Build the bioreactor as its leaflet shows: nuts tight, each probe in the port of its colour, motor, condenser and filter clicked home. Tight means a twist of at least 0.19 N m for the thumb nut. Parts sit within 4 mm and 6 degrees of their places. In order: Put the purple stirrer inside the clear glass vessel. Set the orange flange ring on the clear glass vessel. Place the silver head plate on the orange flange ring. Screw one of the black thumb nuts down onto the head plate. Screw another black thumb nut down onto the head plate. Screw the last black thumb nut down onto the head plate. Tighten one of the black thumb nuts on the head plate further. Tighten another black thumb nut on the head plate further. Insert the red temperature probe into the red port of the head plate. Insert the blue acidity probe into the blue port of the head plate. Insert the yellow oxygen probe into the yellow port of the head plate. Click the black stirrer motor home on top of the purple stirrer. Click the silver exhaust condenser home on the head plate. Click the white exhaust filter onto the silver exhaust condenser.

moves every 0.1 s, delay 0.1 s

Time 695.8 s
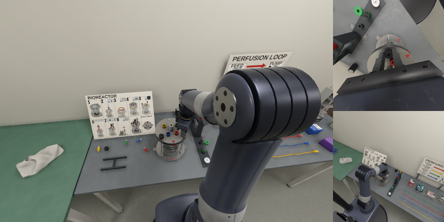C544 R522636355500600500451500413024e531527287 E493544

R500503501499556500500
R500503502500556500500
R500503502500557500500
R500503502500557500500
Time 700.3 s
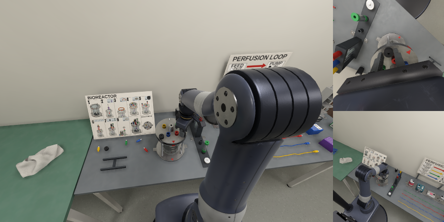C544 R522635355499600500455500411031e531527286 E493544

R500500500500444500500
R500499500500445500500
R500500500500445500500
R501500500501444501500
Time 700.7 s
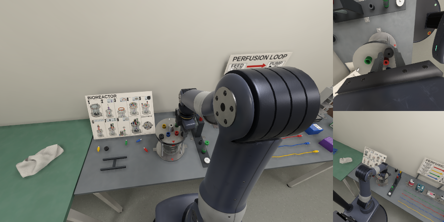C544 R522635355500600500536500407031e531527286 E493544

R501500499501445501500
R501499499500444500500
R500499500500448500500
R500500500500467500500
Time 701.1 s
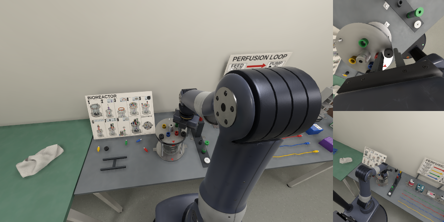C544 R522635355500600500593500464031e531527286 E493544

hold
hold
R501499499500500500469
hold
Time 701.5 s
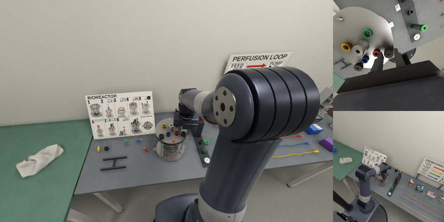C544 R522635355500600500600500492031e531527286 E493544

R500500500
hold
hold
hold
R501500500500517500500
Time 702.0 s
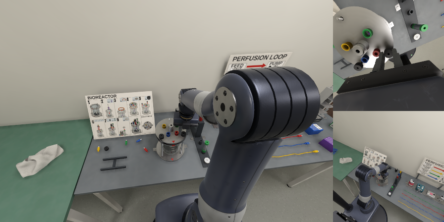C544 R522635355500600500600500492024e531527287 E493544

R501500500500536500500
R501500500500547500500
R500500500500552500500
R500500500500555500500
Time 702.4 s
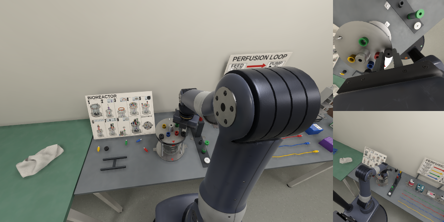C544 R522635355500600500581500441024e531527286 E493544

R500500500500555500500
R500500500500556500500
R500500500500555500500
R500500501500556500500
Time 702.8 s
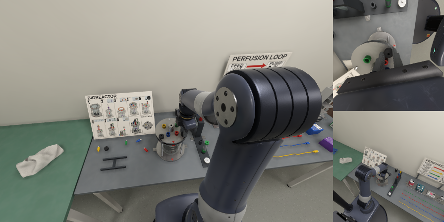C544 R522635355499600500522500402024e531527286 E493544

R500500501499556500500
R500500501499555500500
R500500501499555500500
R500500501499556500500
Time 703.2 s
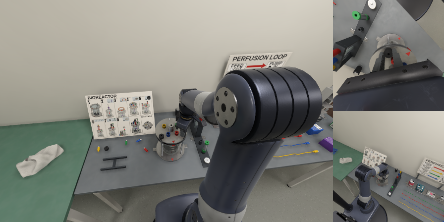C544 R522635354500600500442500419024e531527286 E493544

R500500501500555500500
R500500501500556500500
R500500501500556500500
R500500502500557500500
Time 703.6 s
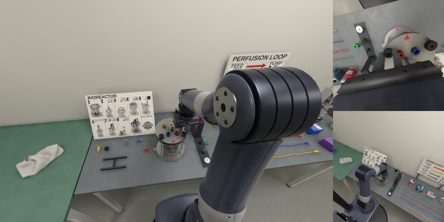C544 R522635354500600500401500488024e531527286 E493544

R501500502500556500500
R501500502500555500500
R501500501500556500500
R501500501500556499500
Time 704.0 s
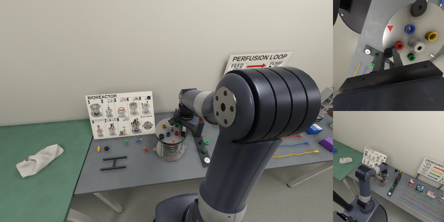C544 R522635354499600499425500566024e531527287 E493544

R501500501500555499500
R501500501500555499500
R501500501500556499500
R501500501499556500500
